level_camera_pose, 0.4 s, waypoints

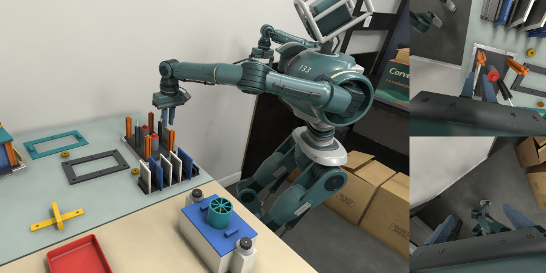R 343 396 1490, 0 100 0, 96 0 29, 110. L -92 482 935, 0 100 1, -79 0 -61, 17. Base. Camera 613, 5 49 87, 99 -11 0
R586599622500600500596500529110 L477621484500600501421500439017 B500500500

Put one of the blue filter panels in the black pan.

L486616468500600501420500440024
